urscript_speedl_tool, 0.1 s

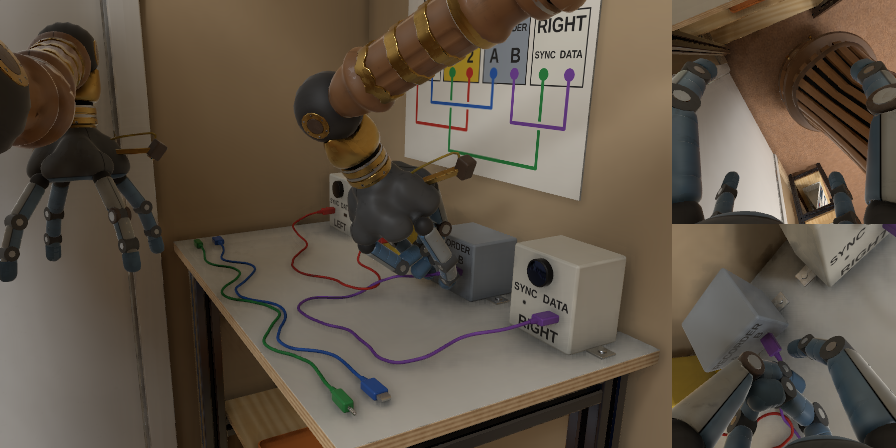R 136 282 772, 51 82 26, -73 57 -37, 0, tips 0 19 148, 20 0 179, 0 -24 109, -20 0 179. L -354 266 805, 6 99 -15, 77 -14 -62, 195, tips 0 110 179, 110 0 179, 0 -110 179, -110 0 179. Base. Camera 1127, 0 26 96, 100 0 0

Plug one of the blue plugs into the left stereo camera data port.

speedl(in_tool([-0.004, -0.016, -0.038, 0.00, 0.00, 0.00]), a=5) # right
rq_move(255) # right
set_thumb([0.000, 0.000, 0.000]) # right
set_index([0.000, 0.000, 0.000]) # right
set_middle([0.000, 0.000, 0.000]) # right
set_ring([0.000, 0.000, 0.000]) # right
speedl(in_tool([0.000, 0.000, 0.000, 0.00, 0.00, 0.00]), a=5) # left
rq_move(0) # left
set_thumb([0.000, 0.000, 0.000]) # left
set_index([0.000, 0.000, 0.000]) # left
set_middle([0.000, 0.000, 0.000]) # left
set_ring([0.000, 0.000, 0.000]) # left
set_base([0.000, 0.000, 0.00])
